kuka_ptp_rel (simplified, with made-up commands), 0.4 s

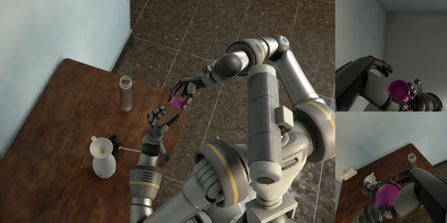R joints 116 13 -63 121 -101 72 -57, 445 186 1146, -46 72 -53, 88 26 -41, 41, tips 13 13 104, 21 66 105, 5 67 105, -9 36 47, -18 35 43. L joints 12 48 -7 130 37 67 64, 433 216 1119, 4 -76 65, -16 -64 -75, 62, tips 13 -2 104, 20 -77 105, 6 -76 105, -8 -34 55, -18 -33 49. Torso joints 157. Camera -105 576 2242, 42 -27 -86, -44 -90 7

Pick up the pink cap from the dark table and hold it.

R: PTP_REL {A1 0.18, A2 1.91, A3 -1.21, A4 -0.13, A5 -1.85, A6 0.91, A7 -1.81}
R: GRIP(25.5)
L: PTP_REL {A1 -11.86, A2 -2.93, A3 3.10, A4 -0.72, A5 2.43, A6 1.44, A7 -4.07}
L: GRIP(62.0)
L: SET_little({little_x -0.2, little_y 0.0, little_z 1.5})
